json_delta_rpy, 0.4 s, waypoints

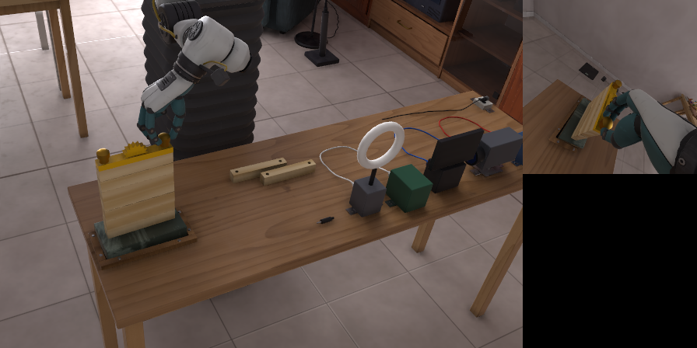R 576 -325 270, 0 1 -100, 0 -100 -1, 19, tips 15 30 124, 24 64 125, 7 64 125, -10 42 56, -22 41 51. Base. Camera 1500 -618 968, -67 39 -63, 44 89 8

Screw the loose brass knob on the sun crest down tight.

{"arm": {"position": {"x": -0.6, "y": -0.3, "z": 0.8}, "rotation": {"roll": -0.5, "pitch": 0.5, "yaw": -17.4}, "grip": 0.04, "thumb": {"thumb_x": 2.6, "thumb_y": 13.1, "thumb_z": -3.4}, "index": {"index_x": -1.9, "index_y": -6.3, "index_z": -1.7}, "middle": {"middle_x": -0.4, "middle_y": -6.9, "middle_z": -2.7}, "ring": {"ring_x": -0.2, "ring_y": 0.2, "ring_z": -0.2}, "little": {"little_x": 0.4, "little_y": 0.0, "little_z": -0.1}}}
